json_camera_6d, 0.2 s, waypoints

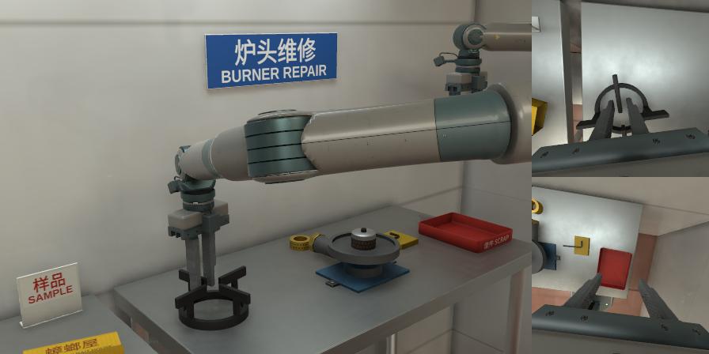R 548 -123 1557, 2 97 24, 79 -16 59, 84. L -133 222 1176, 2 97 24, 64 -20 75, 28. Base. Camera 559, -2 -97 -24
{"right": {"position": [0.548, -0.123, 1.557], "rotation": [-0.613, -0.180, 0.770, 0.790, -0.163, 0.591], "gripper": 0.084}, "left": {"position": [-0.133, 0.222, 1.176], "rotation": [-0.772, -0.141, 0.620, 0.636, -0.200, 0.746], "gripper": 0.028}, "base": [0.000, 0.000, 0.000]}

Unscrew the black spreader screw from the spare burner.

{"right": {"position": [0.548, -0.123, 1.557], "rotation": [-0.613, -0.180, 0.770, 0.790, -0.163, 0.591], "gripper": 0.084}, "left": {"position": [-0.132, 0.192, 1.168], "rotation": [-0.772, -0.140, 0.620, 0.635, -0.201, 0.746], "gripper": 0.028}, "base": [0.000, 0.000, 0.000]}
